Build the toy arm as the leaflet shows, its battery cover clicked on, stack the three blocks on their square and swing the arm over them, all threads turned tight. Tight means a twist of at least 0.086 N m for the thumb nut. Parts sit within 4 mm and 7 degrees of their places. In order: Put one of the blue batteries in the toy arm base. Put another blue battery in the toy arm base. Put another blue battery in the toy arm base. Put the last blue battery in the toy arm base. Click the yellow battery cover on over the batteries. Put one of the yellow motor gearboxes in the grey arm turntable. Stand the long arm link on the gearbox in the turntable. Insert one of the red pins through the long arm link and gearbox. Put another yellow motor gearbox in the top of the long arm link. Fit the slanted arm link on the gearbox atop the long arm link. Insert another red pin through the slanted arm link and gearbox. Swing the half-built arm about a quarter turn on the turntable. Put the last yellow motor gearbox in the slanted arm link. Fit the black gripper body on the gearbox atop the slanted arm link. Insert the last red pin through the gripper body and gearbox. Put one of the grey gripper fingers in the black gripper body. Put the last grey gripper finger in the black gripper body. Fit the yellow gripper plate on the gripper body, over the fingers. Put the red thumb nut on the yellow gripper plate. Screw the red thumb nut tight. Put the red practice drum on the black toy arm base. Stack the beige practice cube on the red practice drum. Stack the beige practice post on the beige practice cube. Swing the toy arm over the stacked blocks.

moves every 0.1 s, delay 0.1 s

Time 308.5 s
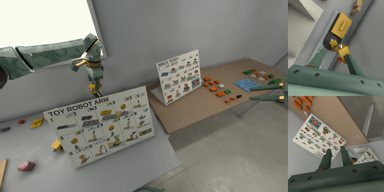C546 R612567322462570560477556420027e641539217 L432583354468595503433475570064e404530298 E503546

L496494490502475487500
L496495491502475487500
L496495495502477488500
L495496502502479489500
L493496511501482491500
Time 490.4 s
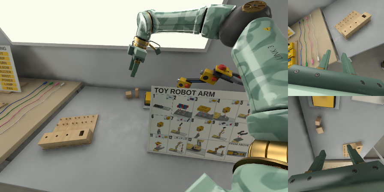C542 R486561364462592493520501402064e566508326 L366568259507570571571547447032e387544153 E471542

R501554496
R501553496
R501549496
R501540496
R500527497500500500500e495510503
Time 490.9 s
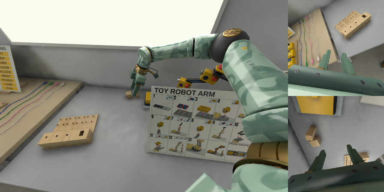C542 R486591362463593493520501402064e567522330 L366568259507570571571547447032e387544153 E471542

R500512498
R500503499
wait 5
R500499499
hold
hold
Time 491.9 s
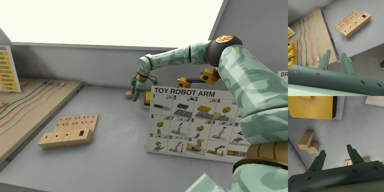C542 R486598362463593493520501402064e566524331 L366568259507570571571547447032e387544153 E471542

hold
R500496500 L501497499e500495499
R500489500e502497498 L501489499e501481497
R501480499501500500500e504495496 L501481498501500500500e502469496
R501474499e503490494 L502476498e501466497
R500472500e501487494 L501473499e501467499
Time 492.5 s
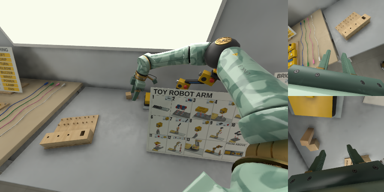C542 R485597363463593494520501402064e566526332 L365567260507570571571547447032e386540154 E471542

R500476500e500488494 L500476500e500472500
R500480500e499489494 L500480501e500475501
R500484500e498491494 L500483500e500476500
R500490500e497495495 L500490500499500500500e500480501
R500498500499500500500e498502498 Le499489501
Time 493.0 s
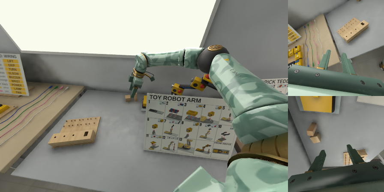C542 R482597369463593494521502402064e562533334 L361567266507570571571547447032e383537160 E471542

Re500504500
R500500501
L500498499
hold
B501501501
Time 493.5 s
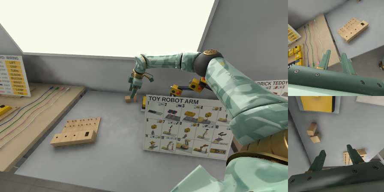C542 R481599370463593493521501402064e561536334 L361569268507570571570547447032e382537161 E471542

B503504504
B506508509
B511513514
B515517519
B517521523
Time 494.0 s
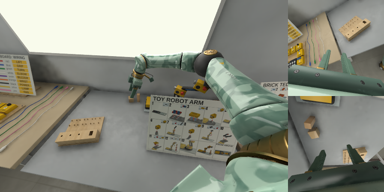C542 R481599370463593493521501402064e560536335 L361569268506570571570547447032e382537161 E471542

B519524526
B521526528
B522527530
B522526529
B521525527
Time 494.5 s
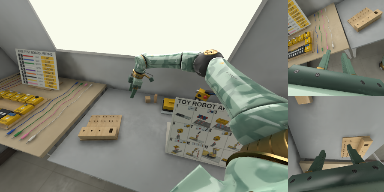C542 R481599370463593493521501402064e561536334 L361569267507570571570547447032e382537161 E471542

B519523525
B516520521
B513516517
B509511512
B505506507
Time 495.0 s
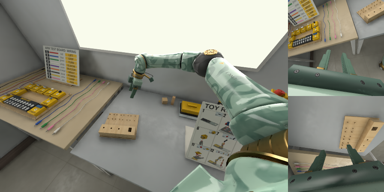C542 R481599370463593493521501402064e559536335 L361569268507570571571547447032e382537160 E471542

hold
hold
hold
hold
hold
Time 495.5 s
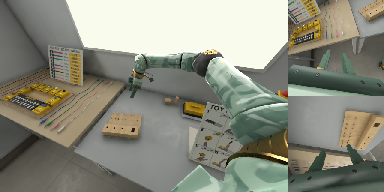C542 R481599370463593493521501402064e561536335 L361569267507570571570547447032e382537161 E471542

Re502508500
R501499500e504517500
R501499501e503520500
Re502521499
Re502520498
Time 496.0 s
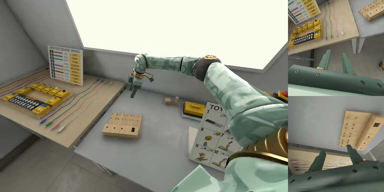C542 R481599370463593492521500402064e562541335 L361569268507570571570547447032e382537161 E471542

R501499500e501520498
R501499501501501500500e500520498
R500500501e499516498
Re499508499
hold
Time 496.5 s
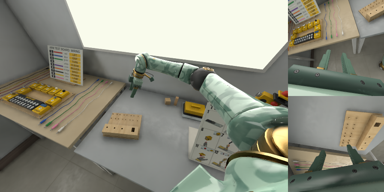C542 R481599370463593493520501402064e562552334 L361569267507570571570547447032e382537161 E471542

hold
R502500500
R512504503500501496500
R524509507501502491500
R535512511501503487500
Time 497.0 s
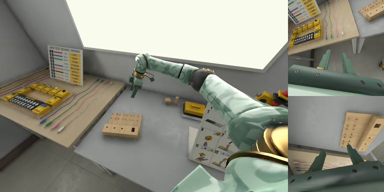C542 R483600371466594493520500402064e563552334 L361569267507570571570547447032e382537161 E471542

R542515513501504484500
R544516514502504483500
R545516513502504483500
R546515513502504483500
R545515514502504483500
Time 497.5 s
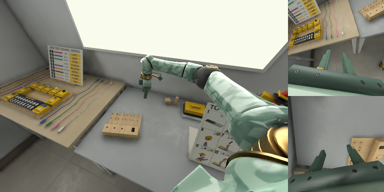C542 R506608378493600497513498401064e566549334 L361569267507570571570547447032e382537161 E471542

R544515513502504483500
R544515513502504483500
R544514513502504483500
R540513512502504484500
R531510509501503488500
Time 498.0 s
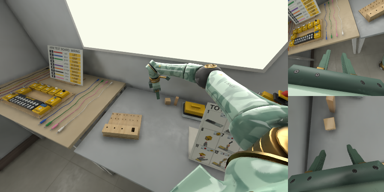C542 R530616385524597500504499400064e566548334 L361569267507570571570547447032e382537161 E471542

R522506506501502492500
R512503503501501495500
hold
hold
hold
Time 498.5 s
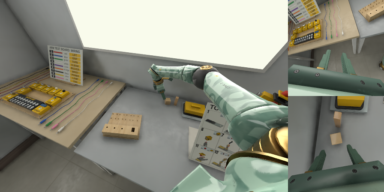C542 R541619389537593500500500400064e564550334 L361569267507570571570547447032e382537161 E471542

R507507499
R514516497500501500500
R517520496
R516519497500501500500
R512518498
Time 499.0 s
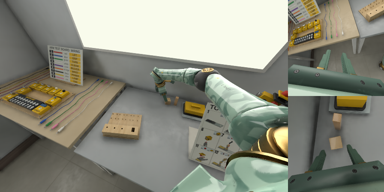C542 R545625388537593500499500400064e567552333 L361569267507570571570547447032e382537161 E471542

R509515499
R507513499
R506511499
R503506499
hold
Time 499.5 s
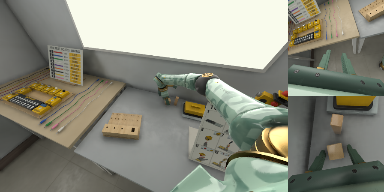C542 R550634387537593500499500400064e568557332 L361569267507570571570547447032e382537161 E471542

R501500500
hold
hold
R500499499500501500460
R500499499500501500460
R500499500500500500460
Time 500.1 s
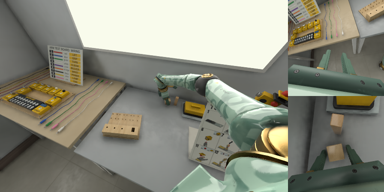C542 R550634387537593499498500400042e568557332 L361569267507570571570547447032e382537161 E471542

R500500500500500500490
R500498500500500500490
R501488499500500500490
R501476499501499501500
R499466497503497506500
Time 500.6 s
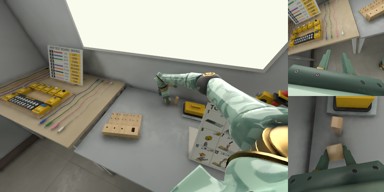C542 R551631387537593500498501400038e569556332 L361569267507570571570547447032e382537161 E471542

R499461493504496511500
R500456491505494514500
R499452489506493515500
R498450488506493516500
R498450488506493516500
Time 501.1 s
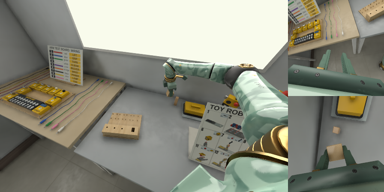C542 R550608382515598512508511401038e591545327 L361569267507570571570547447032e382537161 E471542

R499450489506493516500
R499450489506492517500
R498450488506492516500
R498449487506493516500
R498449487506493517500
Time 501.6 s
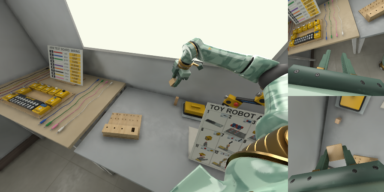C542 R549581376482596524516527405038e609539315 L361569267507570571570547447032e382537161 E471542

R498449488506492517500
R498448487506492516500
R498449487506492516500
R498450487506493516500
R499452488506493515500
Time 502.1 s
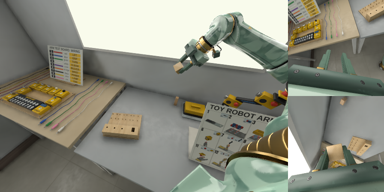C542 R548553368451582530518543411038e619537304 L361569267507570571570547447032e382537161 E471542

R499462490505494512500
R499473493503496509500
R499486497501498505500
hold
hold
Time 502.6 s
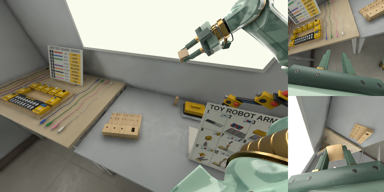C542 R547538365436571530517551416038e622536300 L361569267507570571570547447032e382537161 E471542

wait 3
B499499499
B495494495
B490488489
R504499499 B485482483
B480476478
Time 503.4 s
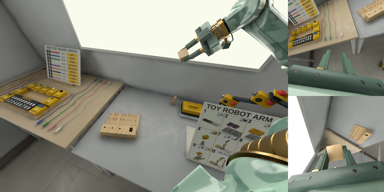C542 R547538365436571530517551416038e623536300 L361569267507570571571547447032e383537161 E471542

B475472474
B471468470
B470465468
B468463466
B467463465
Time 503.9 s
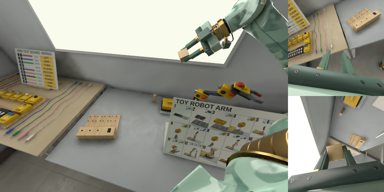C542 R547538365436571530516551416038e622536300 L361569268507570571570547447032e382537161 E471542

B467462465
B469464467
B471467469
B474471473
B478474477
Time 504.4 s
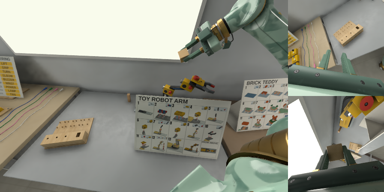C542 R547538365436570530516551416038e622536299 L361569267506570571570547447032e382537161 E471542

B484480482
B488486487
B494493494
hold
hold
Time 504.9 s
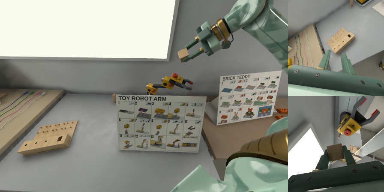C542 R547538365436570530516551416038e622536300 L361569267506570571570547447032e382537161 E471542

hold
hold
hold
hold
R502501500504493497500
